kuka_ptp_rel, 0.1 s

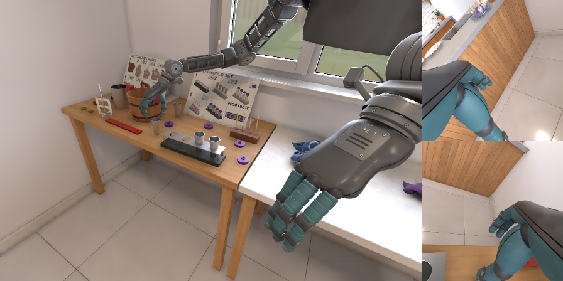R joints -1 42 -2 85 47 -46 -7, 518 -474 153, 1 0 -100, 100 6 1, 64, tips 15 7 125, 24 86 126, 6 86 125, -10 40 66. L joints 2 38 -5 126 27 -84 25, 480 297 337, 0 0 -100, -100 0 0, 96, tips 15 12 123, 21 -106 124, 4 -106 125, -13 -107 122. Torso joints 546. Base. Camera 694 393 562, -41 -73 -54, -89 46 6

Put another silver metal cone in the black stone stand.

R: PTP_REL {A1 0.15, A2 0.12, A3 0.11, A4 -2.43, A5 1.39, A6 1.33, A7 -1.86}
R: GRIP(64.2)
